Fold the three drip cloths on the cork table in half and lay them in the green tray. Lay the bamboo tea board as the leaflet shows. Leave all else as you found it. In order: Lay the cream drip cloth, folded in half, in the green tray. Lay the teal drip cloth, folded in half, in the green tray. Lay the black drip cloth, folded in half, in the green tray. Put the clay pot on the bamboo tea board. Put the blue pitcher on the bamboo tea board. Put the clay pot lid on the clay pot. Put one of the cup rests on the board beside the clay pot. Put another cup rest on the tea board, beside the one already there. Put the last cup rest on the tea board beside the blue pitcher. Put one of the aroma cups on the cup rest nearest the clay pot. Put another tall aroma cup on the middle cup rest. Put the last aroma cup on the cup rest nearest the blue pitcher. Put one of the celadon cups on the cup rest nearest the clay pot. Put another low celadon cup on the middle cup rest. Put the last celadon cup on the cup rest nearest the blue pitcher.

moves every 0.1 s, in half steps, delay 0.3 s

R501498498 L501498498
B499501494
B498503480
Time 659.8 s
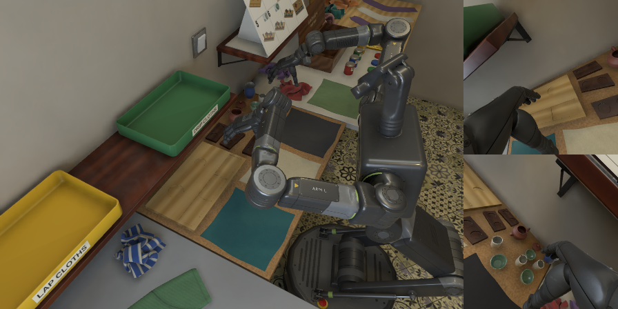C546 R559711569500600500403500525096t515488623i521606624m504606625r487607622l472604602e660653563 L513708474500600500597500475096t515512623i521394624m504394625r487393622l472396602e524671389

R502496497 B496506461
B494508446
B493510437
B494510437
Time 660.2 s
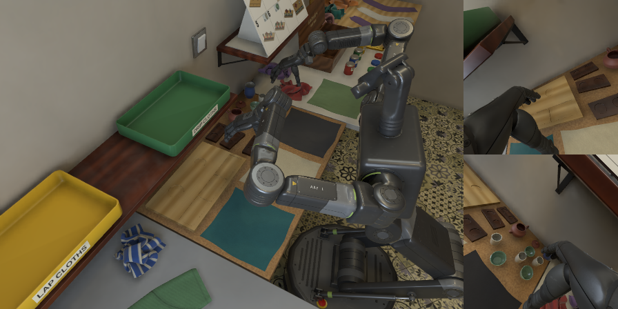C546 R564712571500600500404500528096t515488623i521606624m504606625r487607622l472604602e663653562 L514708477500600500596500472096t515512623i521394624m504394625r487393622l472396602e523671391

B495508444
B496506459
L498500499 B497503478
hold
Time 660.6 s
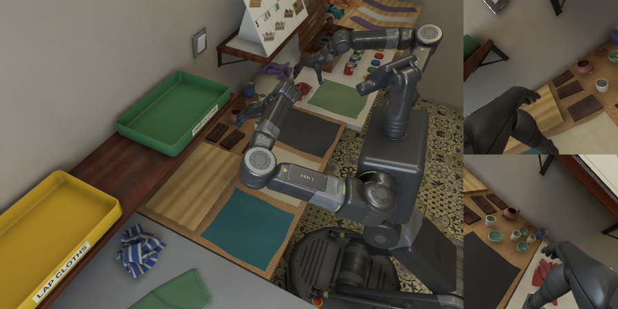C546 R590711576500600500410500544096t515488623i521606624m504606625r487607622l472604602e685653551 L525707492500600500590500456096t515512623i521394624m504394625r487393622l472396602e519671406

hold
hold
hold
hold
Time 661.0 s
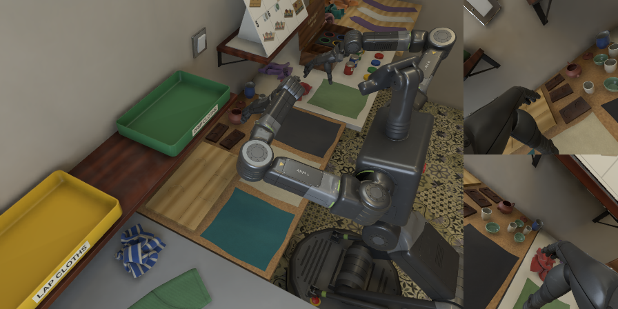C546 R598711577500600500413500549096t515488623i521606624m504606625r487607622l472604602e695653544 L529708497500600500587500451096t515512623i521394624m504394625r487393622l472396602e518671413

hold
R500498497
L500500497
R500500497e499496504 Le503496500
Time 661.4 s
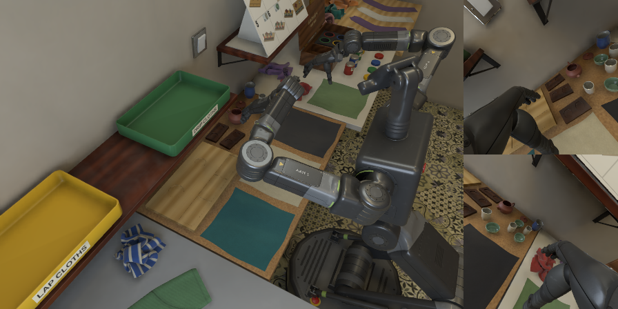C546 R598711577500600500413500549096t515488623i521606624m504606625r487607622l472604602e695653545 L529708497500600500587500451096t515512623i521394624m504394625r487393622l472396602e517671413

Re501490506 Le506490499
Re501488508 L501498498e507486498
Re500488510 Le507486498
R501500498e499488512 Le508484496
Re499486512 Le508482496
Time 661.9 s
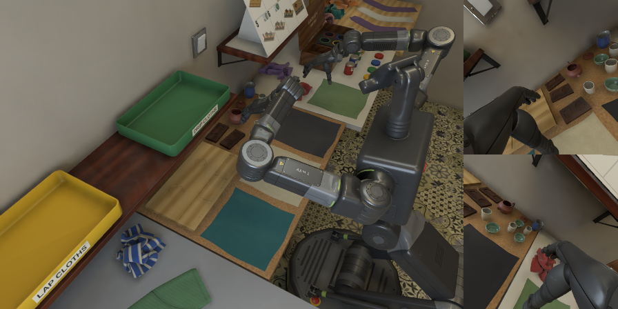C546 R598712577500600500413500549096t515488623i521606624m504606625r487607622l472604602e695652545 L529708497500600500587500451096t515512623i521394624m504394625r487393622l472396602e518670412

Re500486513 Le509480494
Re500486513 Le511478496
Re500488513 Le511476496
Re500490513 Le511476496
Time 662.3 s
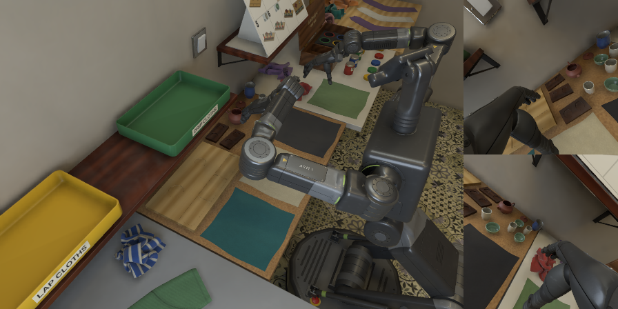C546 R598712577500600500413500549096t515488623i521606624m504606625r487607622l472604602e695650547 L529708497500600500587500451096t515512623i521394624m504394625r487393622l472396602e519667411

Re500492513 Le511476496
Re500492513 Le512474497
Re502496511 Le512474497
Re503498510 Le511474498
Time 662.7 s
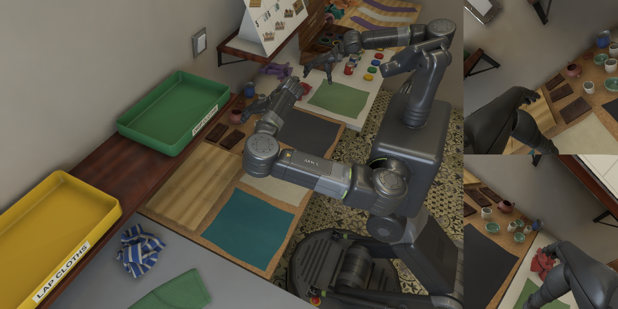C546 R598712577500600499413500549096t515488623i521606624m504606625r487607622l472604602e695647550 L529708497500600500587500451096t515512623i521394624m504394625r487393622l472396602e521662410

Re501500508 Le511476498
Re501500506 Le510474500
Re502500504 Le510476500
Re500500503 Le510478500
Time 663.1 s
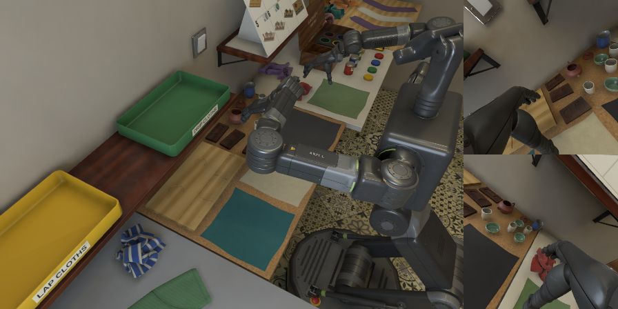C546 R598712577500600500413500549096t515488623i521606624m504606625r487607622l472604602e695646552 L529708497500600500587500451096t515512623i521394624m504394625r487393622l472396602e524657409

Re500496503 Le510476500
Re500496500 L501498496e509474502
Re500496500 Le509478502
R500496497e498492499 Le509478502
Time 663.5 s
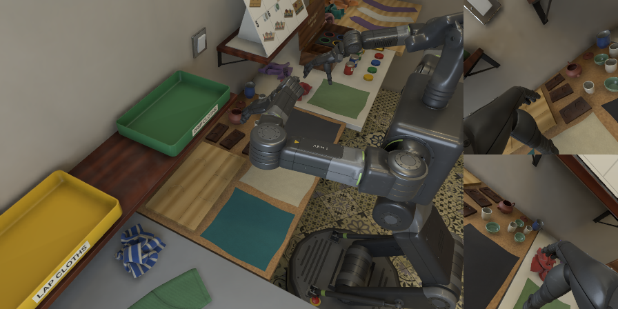C546 R598712577500600500413500549096t515488623i521606624m504606625r487607622l472604602e695647553 L529708497500600500587500451096t515512623i521394624m504394625r487393622l472396602e525652409

Re498490499 L501496498e508478503
Re498492499 Le506480505
Re498494499 Le505486504
Re500492497 Le505488504
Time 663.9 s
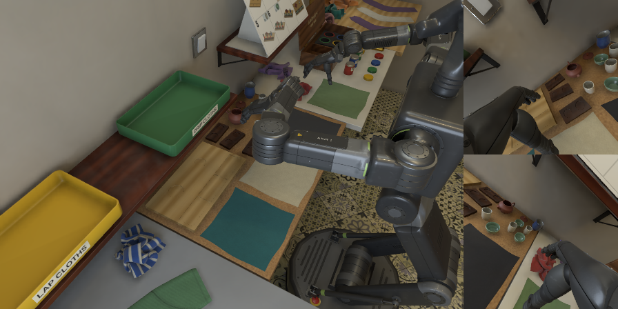C546 R598712577500600500413500549096t515488623i521606624m504606625r487607622l472604602e695646553 L529708497500600500587500451096t515512623i521394624m504394625r487393622l472396602e527648409

L500496497
Re500494500 L500496497e503494502
R501496498
hold
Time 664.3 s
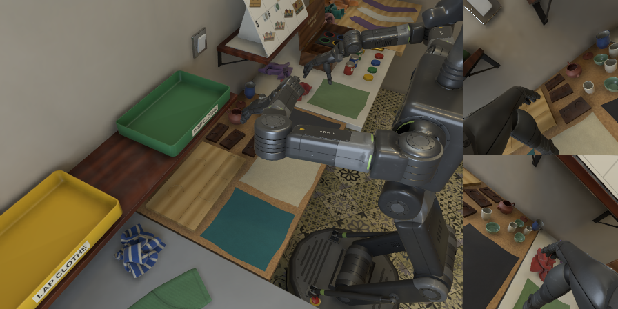C546 R598712577500600500413500549096t515488623i521606624m504606625r487607622l472604602e695644553 L529708497500600500587500451096t515512623i521394624m504394625r487393622l472396602e528644409

hold
R501496496
hold
hold
